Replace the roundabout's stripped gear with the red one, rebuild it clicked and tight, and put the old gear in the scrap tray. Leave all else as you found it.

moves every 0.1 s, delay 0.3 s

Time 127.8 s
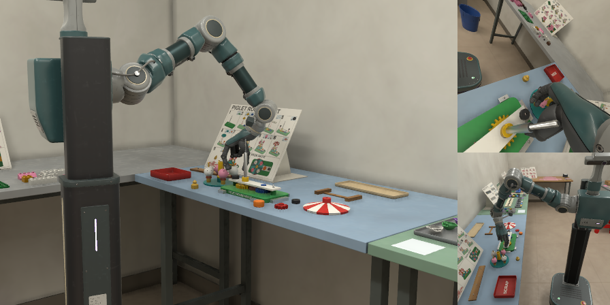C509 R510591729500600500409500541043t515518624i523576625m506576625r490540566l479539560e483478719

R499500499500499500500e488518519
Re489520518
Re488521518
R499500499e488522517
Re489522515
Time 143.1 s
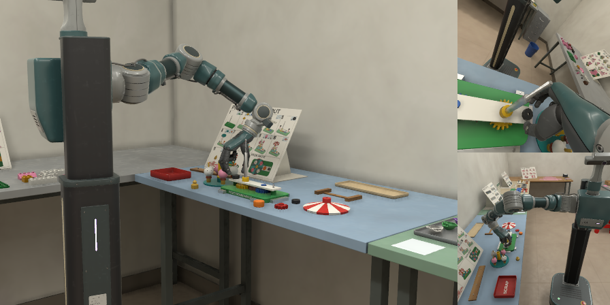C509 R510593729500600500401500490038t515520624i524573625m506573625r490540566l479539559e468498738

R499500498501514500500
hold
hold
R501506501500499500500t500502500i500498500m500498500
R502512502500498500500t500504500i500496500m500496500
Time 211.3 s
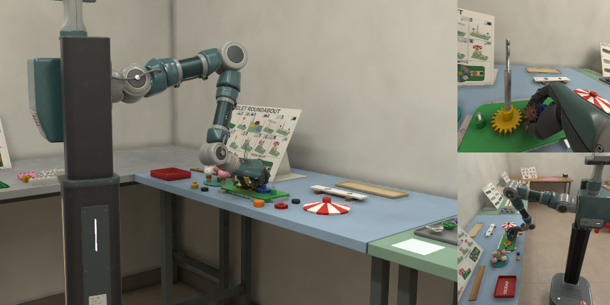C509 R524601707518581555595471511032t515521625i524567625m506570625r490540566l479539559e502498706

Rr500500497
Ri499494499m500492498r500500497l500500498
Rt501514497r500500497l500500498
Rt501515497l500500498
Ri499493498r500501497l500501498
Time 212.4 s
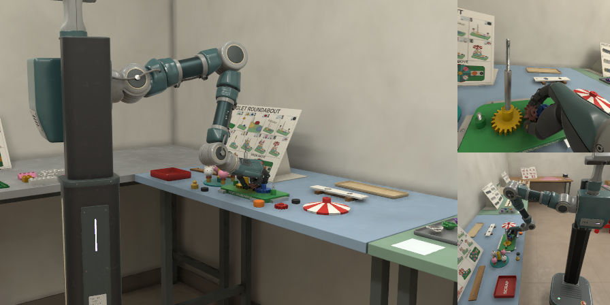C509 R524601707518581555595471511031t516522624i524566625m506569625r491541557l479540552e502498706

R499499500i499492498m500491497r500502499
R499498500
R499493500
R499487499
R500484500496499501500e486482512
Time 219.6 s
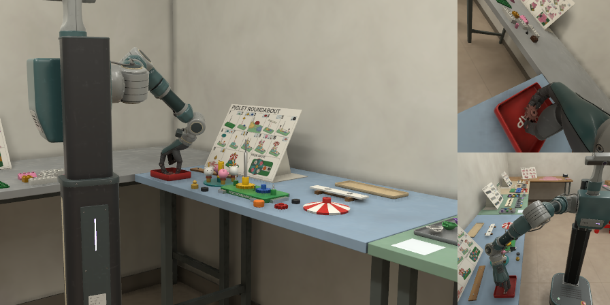C509 R448606784500600500409500542030t515522624i523566625m506569625r490543556l478542551e420503747

Rt501500500i500500501m500499500
Rt500499500i500501500m500501500
Rt500499500i500502500m500502500
Rt500499500i500503500m500503500
Rt500498500i500504500m500503500
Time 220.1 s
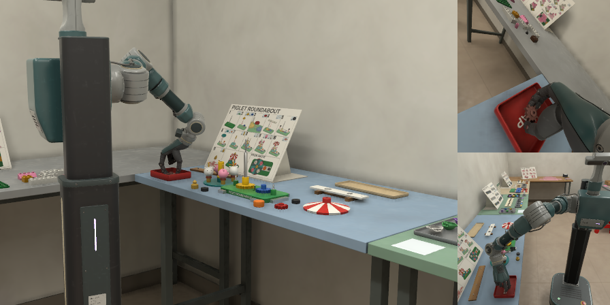C509 R448606784500600500409500542033t515520625i524566626m506570625r490543556l478542551e420503747

Rt500492500i500513500m500509500r500498504l500499503
Rt500491500i500515500m500510500
Rt500492500i500514500m500509500r500498507l501498506
R499500499t500499500r500500504
Rt500503500i500504499m501503500r500500504l500500503
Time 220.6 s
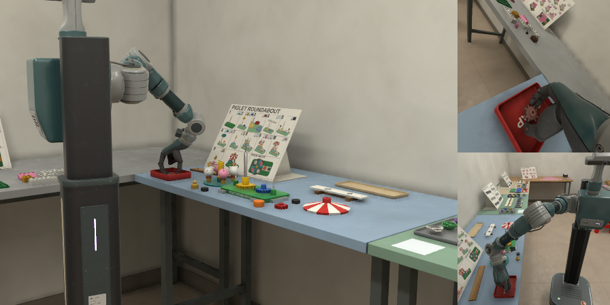C509 R448606784500600500409500542050t515513625i524577625m506579625r490541559l478541553e420503747

Rt500505500i500502500r500499504l500500503
R499493499t501511499i500496500m500496500r500499501l500500501
R499481499t501516498i500491500m500492499r500500497l501500498
R500474497t501517497i499489499m499491498r500500497
R502475494t499493501i500499501m500501501r500500502l500500501
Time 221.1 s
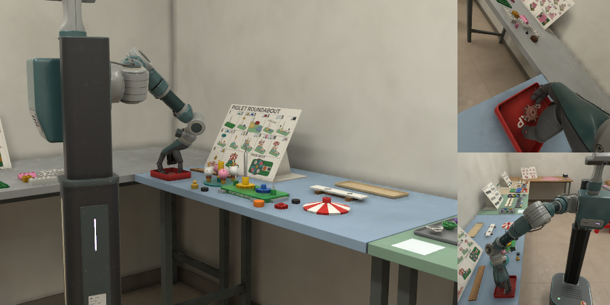C509 R448606784500600500409500542052t515516624i524584625m507582625r490540565l478539559e420502747

R507481484i500503501r500500502l500499503
R514486470m500504501r500500502
R519490459t500495500r500500501
R523492453r500500501
R525494451
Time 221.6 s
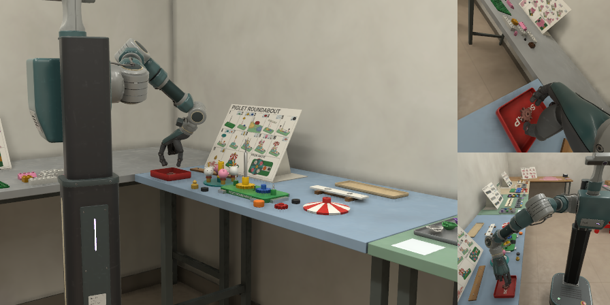C509 R451595778500600500409500542048t515516625i523579626m506579626r490540565l479539559e419493745

R527496451
R528497452
R529498453
R530498453
R530498454
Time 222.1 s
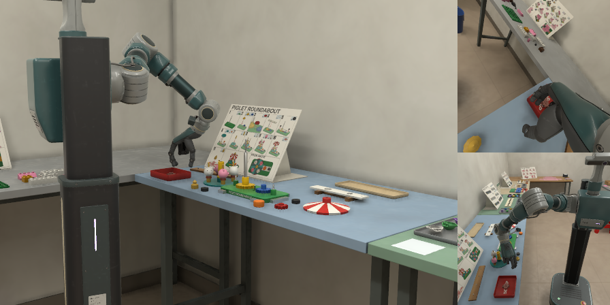C509 R465592753500600501409500542050t515515624i523580626m506580625r490540566l479539560e428490745

R531499454
R532500455
R533500455
R533499456
R534500457500498500500
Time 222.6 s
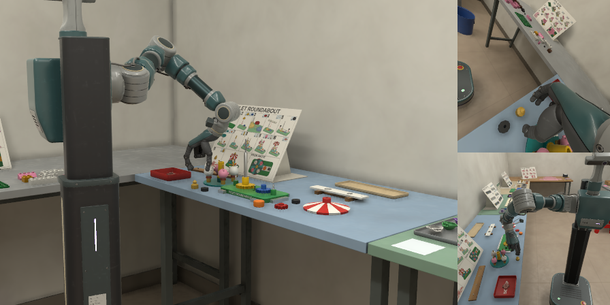C509 R481591729500600500409500542050t515514624i523580626m506580625r490540566l479539560e446494745

R535500457500495500500
R535501457499492500500
R535501458499489499500
R536502459500487499500
R537502460500486500500
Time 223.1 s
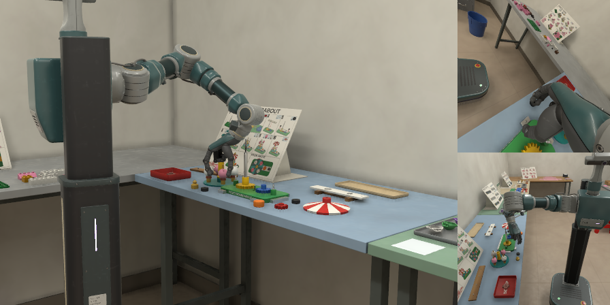C509 R499592706500600500407499536050t515514624i523580626m506580625r490540566l479539560e468501739

R538502461500487500500
R539503461499487499500
R539504462500487499500
R540504463500487499500
R540506464500487499500
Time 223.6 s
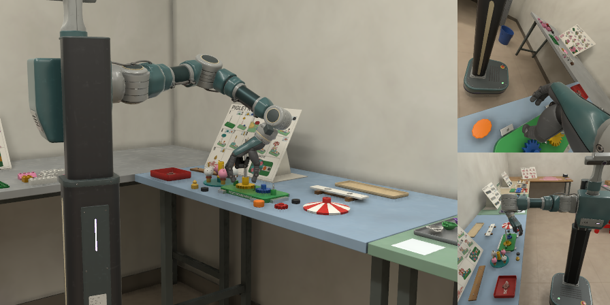C509 R520593685500600500401500513050t515514624i523580626m506580625r490540566l479539560e486509728

R541509466500487499500
R535511472500488499500
R525513480499491499500
R514511490499494499500
R505505497
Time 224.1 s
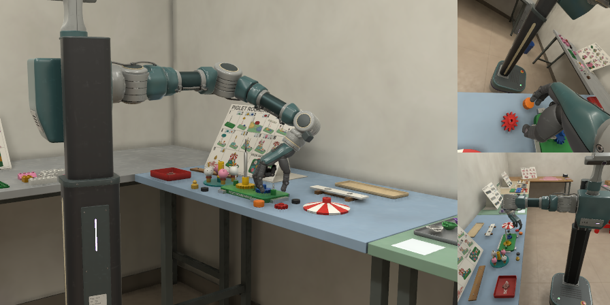C509 R541597667500600501401500489050t515514624i523580626m506580625r490540566l479539560e502515711

hold
hold
hold
hold
R498499501
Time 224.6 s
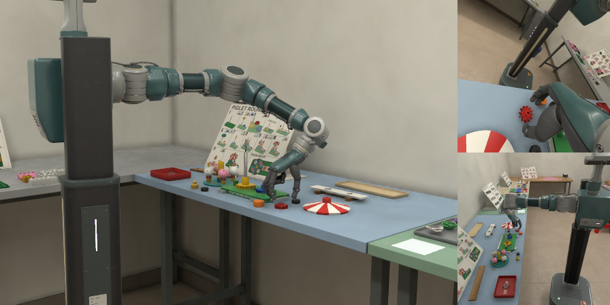C509 R545600664500600500401500484050t515514624i523580626m506580625r490540566l479539560e504517707

hold
hold
hold
R497508500500508500500
R496516500500514500500
R496519500501513500500
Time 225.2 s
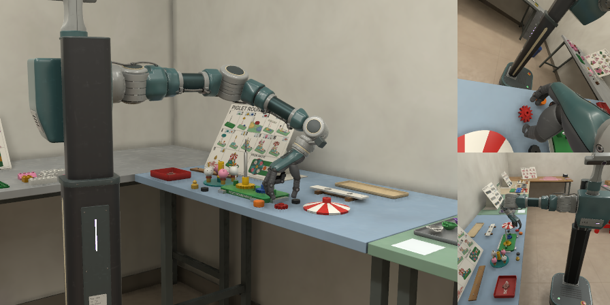C509 R545600665500600500401500484050t515514624i523580626m506580625r490540566l479539560e504516707

R497516500501509500500
R498509500
hold
R499503501i501500500
hold
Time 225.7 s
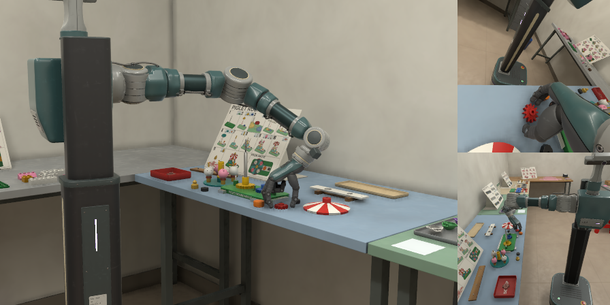C509 R543607664500600500400500502050t515514624i523579625m506580625r490540566l479539560e507518702

Rt500503500i500497500m500498500
R499501500t500505500i500495500m500495500
R499500500
Rt500505500i500495500m500495500
R499500500t500504500i500495500m500496500
Rt500504500i500495500m500496500
Rt500504500i500495500m500496500
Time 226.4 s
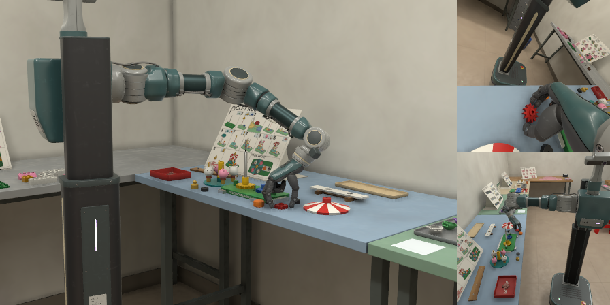C509 R543607665500600500400500502042t515518624i524576625m506574625r490540566l479539560e507518702

Rt500499500i500494500m501500500
Rt500499500i500494500m500501500
Rt500501500i500499500m500499500
Rt501509499i499497499m500496499r500500499
Rt501516497i499494498m500493498r500500497l501500498
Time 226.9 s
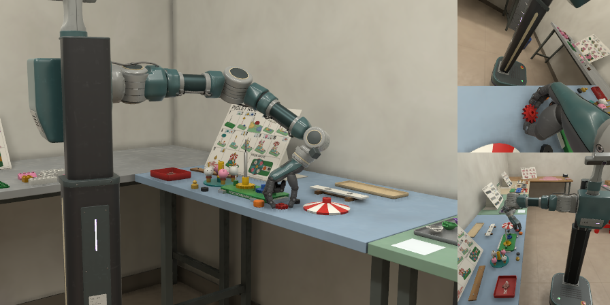C509 R543607665500600500400500502038t515518625i524571626m506572625r490540566l479539560e507518702

Rt501519496i499491498m500492498
Rr500500497l501501497
Rt501518496i499490498m499492498r500500497
R499498500r500500497l501500497
R499496500500500500500r500500497l500500498
R499490500500501500500t501515497i499492498m500493498r500500497l500500498
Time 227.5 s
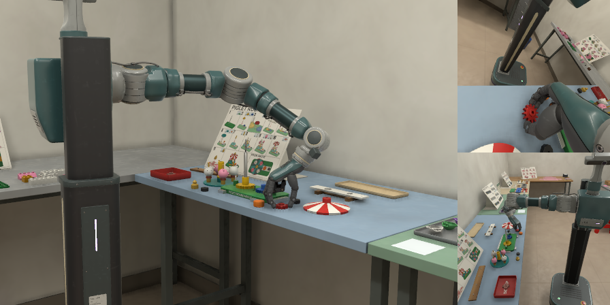C509 R543607665500600500400500502034t515521624i524571625m507570625r490540562l479539557e507518702

R497484501500504500500t501512498i499493499m500494499r500501497l500500498
R490480504500516500500l500501498
R482480509500530500500m500494498
R474482516500543500500t501514497r499501499l500501499
R470485523500550500500t502516497i499492498m500493497l500501499
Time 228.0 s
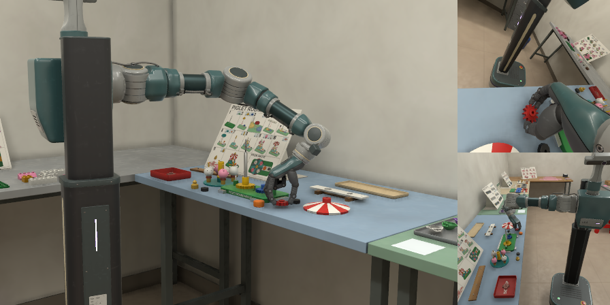C509 R542601665500600500401500513034t515521624i524571626m506570626r491541558l479540553e506517704

R470487529500554500500t502518496i499491498r500501499
R472489534501554501500m499492497r500502499l500501499e479493529
R477492537501554501500
R482494539501554500500
R488495541501554500500
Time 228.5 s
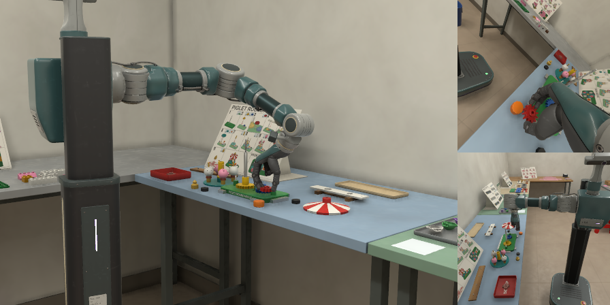C509 R530594676501600499440501580034t515521624i523570626m507569625r490542556l478541551e498513717

R493497543500554500500
R499501543500554500500
R503504539501552500500
R504509528501541500500
R504511516500527500500
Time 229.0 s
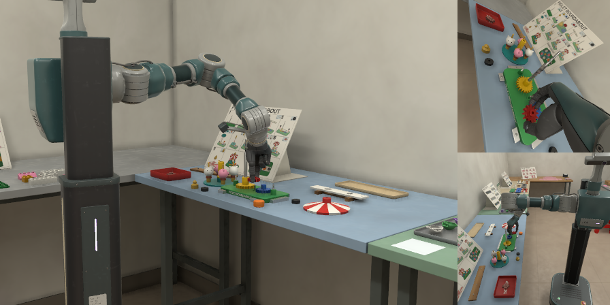C509 R523592698500600500534500594034t515521624i523570626m506569625r490543556l478542551e478502733

R503508506499513500500
R501503501500504500500t500516496i500492498m500494498
Rt500514497i500493498m500495498
R499500499500500499500t500513498m500496499
Ri499494499m500495499
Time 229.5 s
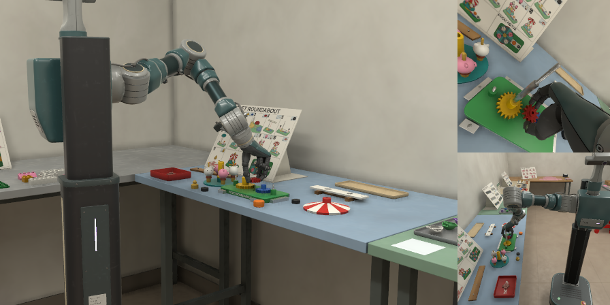C509 R525596709499600500578500563034t515521624i524570626m506569625r490543556l478542551e468496737

hold
hold
hold
R500500499
R501500498
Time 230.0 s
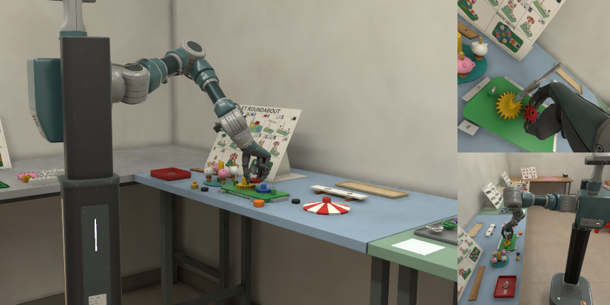C509 R525596709500600500578500563034t515521625i524571626m506570625r490543556l478542551e468496738

hold
hold
hold
R500503500500500499500
R500508501
R499510500499500499500
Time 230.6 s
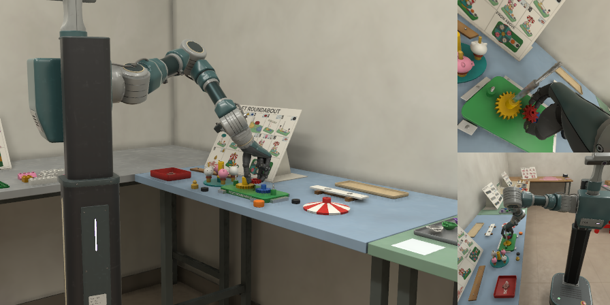C509 R525597709500600500578500563034t515521625i524571626m506570625r490543556l478542551e468496737

R499510499
R500510499
R500510499
R500506499
hold
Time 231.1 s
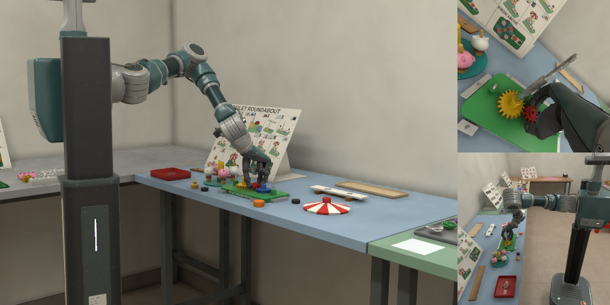C509 R526602709502600499578499563034t515521625i524571626m506570625r490543556l478542551e470498737

Rt502515497i499492499m500493498
Rt502516496i499491498m500492497
Rt501513497i499493498m500494498
Rt500505500i500498500m500498500
Rt499500500i500501500m500501500
Rt500499500i500502500m500502500
Rt500499500i500502500m500503500
Rt500498500i500503500m499503500
Rt500494500i500506500m499506500r500499501l500499501
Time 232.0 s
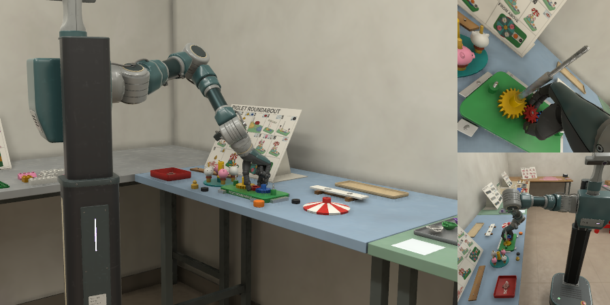C509 R526603709502600499578499563037t515519625i524572626m507571625r490543556l478542551e471499737

Rt500489500i500510500m500510500r500499502
Rt500489500i500507500m500508500r500498506l501498505
Rt500491499r500499504l501499503
Rr500499507l501499505
Rt500498500l500499504
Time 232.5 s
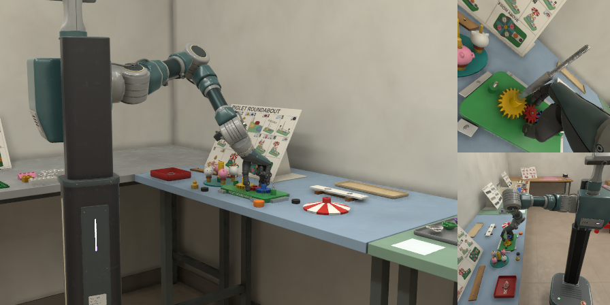C509 R526603709502600499578499563056t515511625i524581626m506581625r490542559l478540553e471499737

Rt500503500r500499503l500499504
Rt500505501r500500501
R499497499r500500501
R499486499
R501476499
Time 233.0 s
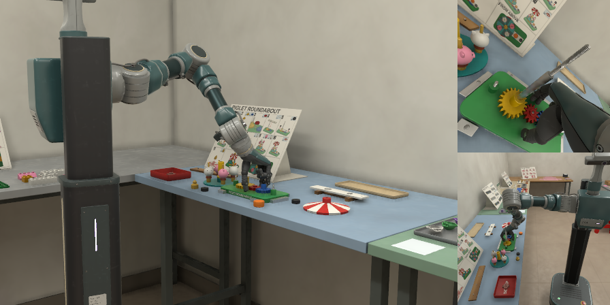C509 R526603709502600499578499563058t515509624i524582626m506582625r490540565l478539559e471499737

R507475498
R516481497
R533489496501500501500
R548495495e527511488
R555500494
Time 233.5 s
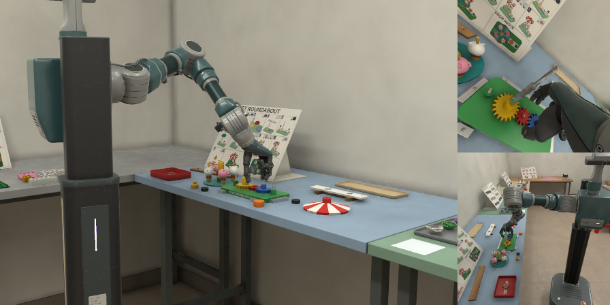C509 R529594709502600499578499563056t515511625i524582626m506582625r490540566l478539560e468495737

R555502495
R555503495
R555504495501500500500
R555506495
R555507496
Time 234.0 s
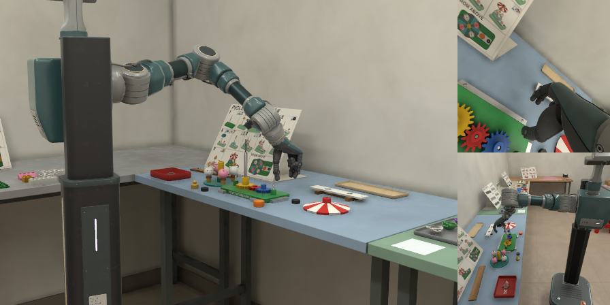C509 R557594707500600500578500563056t515511625i524582626m506582625r490540566l478539560e484502729

R555507496500499499500
R553507496
R544505496
R532503497
R516501499
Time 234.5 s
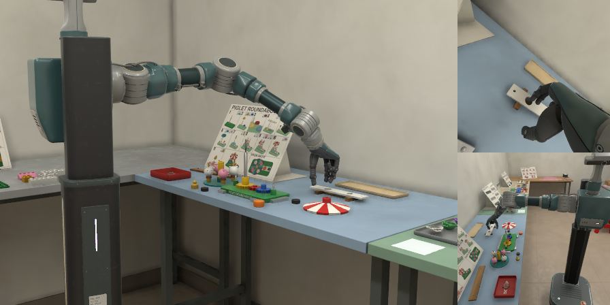C509 R586598704499600500577501564056t515511625i524582626m506582625r490540566l478539560e501512712

hold
hold
hold
hold
hold
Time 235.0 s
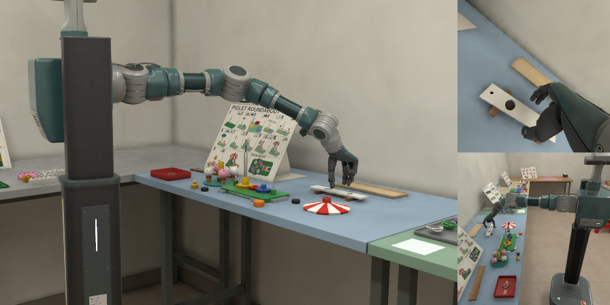C509 R595599703500600500577500564056t515511625i524582626m506582625r490540566l478539560e506516704

hold
R497499501
hold
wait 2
R499506499t500502500i500497500m500497500
R499513498t500504500i500495500m500495500
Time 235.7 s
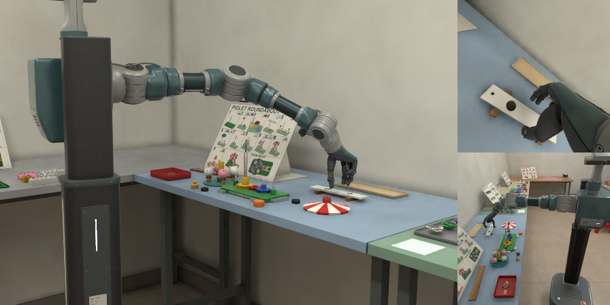C509 R595599704500600500577500564056t515511625i524582626m506582625r490540566l478539560e505516705

R499515498i500495500m500495500
R499513498t500504500i500495500m500495500
R498507499t500504500i500494500m500495500
Rt500504500i500494500m500495500
Rt500505500i500494500m500495500
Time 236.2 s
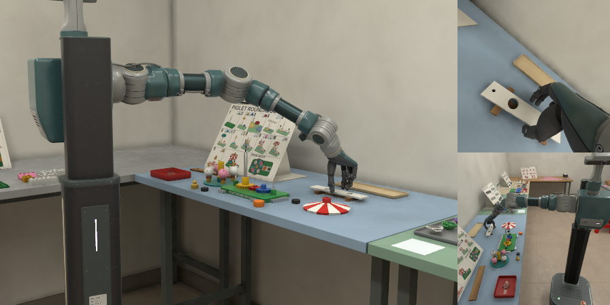C509 R595604703500600500577500564048t515515625i524577626m506577625r490540566l478539560e507518701

Rt500505500i500494500m500495500
R499499499t500500499i500499500m500495500
Rt500507499i499496499m500498499r500500499
R498497499t501515497i499493498m500496498r500500497l501501498
R498495500t502521496i499491498m500494498
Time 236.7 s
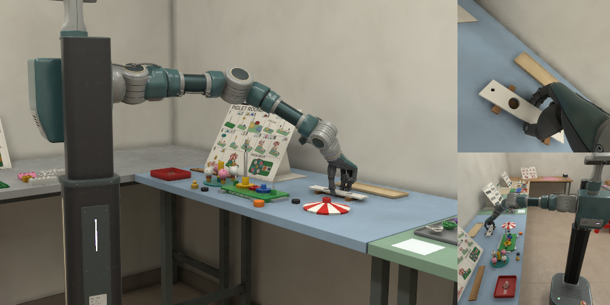C509 R595606703500600500577500564037t515518625i524570626m506571626r490540566l478539560e507518701

R498493500m500493498r500500497l501501497
R498492500i499490498m500492498r500500497
Rr500500497l500500498
R498497500r500500497l500500498
hold
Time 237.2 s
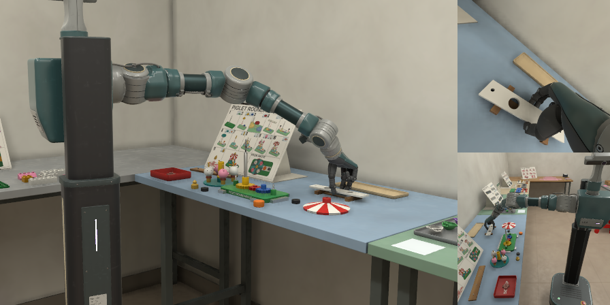C509 R595604703500600500577500564035t515520624i524570626m506570625r490540562l479540557e507518702

Rm499492497r500501497l500501498
R497497500
R495489500r500501498l500501498
R492480502
R480472506r499501499l500501498
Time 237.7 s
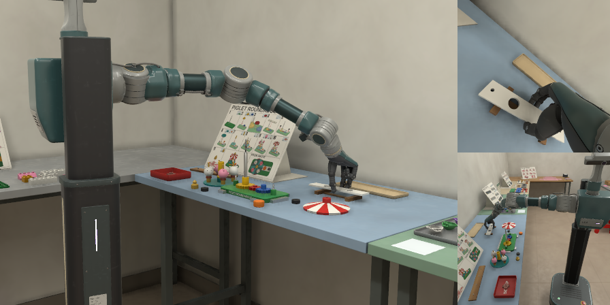C509 R595603703500600500577500564035t515520624i524569626m506570625r490541558l479540554e507517703

R468468509
R460467510
R457468509i498490497r500501499
R455469508e467486533
R454470507
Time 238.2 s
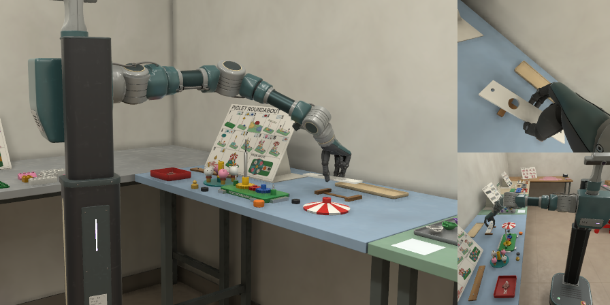C509 R584589706501600500577499564035t515520625i524569626m506570625r490542557l478542551e496509718

R453472505
R453473504
R452474503500501501500
R452474501
R451475499
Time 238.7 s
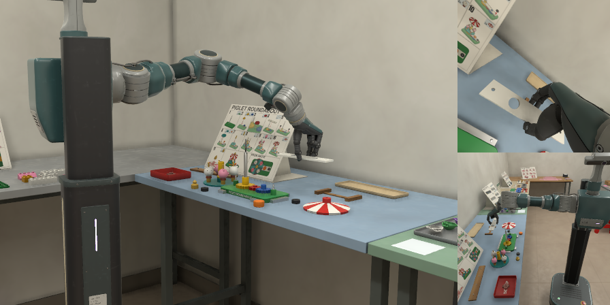C509 R562575710501600500577499564035t515520625i523569625m506570625r490543556l478542551e477500734

R451477498
R452480496
R455484494e469495508
R466494494e478498506
R479502495
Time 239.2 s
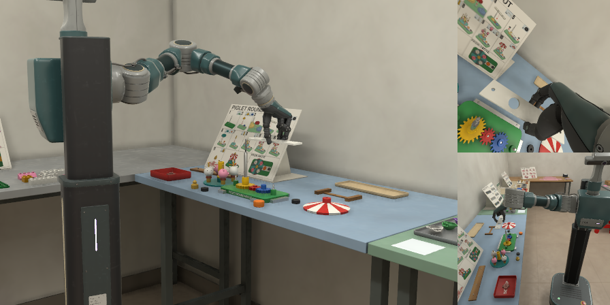C509 R537562711501600500578499563035t515520625i523569625m506570625r490543556l478542551e456492742

R491505497
hold
hold
hold
Rt500519496
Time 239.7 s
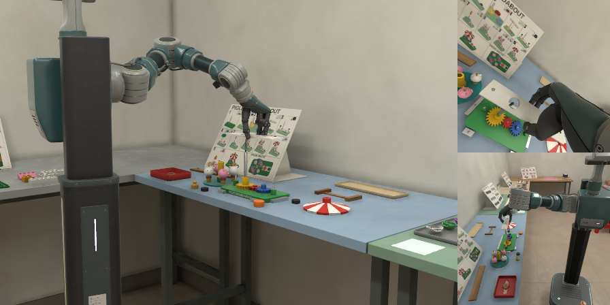C509 R525560709500600500578500563035t515520625i523569625m506570625r490543556l478542551e449492743

hold
R500499498
hold
R500499498
R500499498
hold
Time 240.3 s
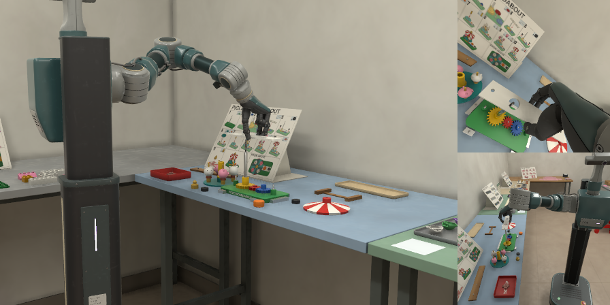C509 R525560709500600500578500563035t514520624i523569625m506570625r490543556l478542551e449492743

hold
R500510500501502500500
R500522501501504500500
R500531501
R500533500t503519496
R500534499
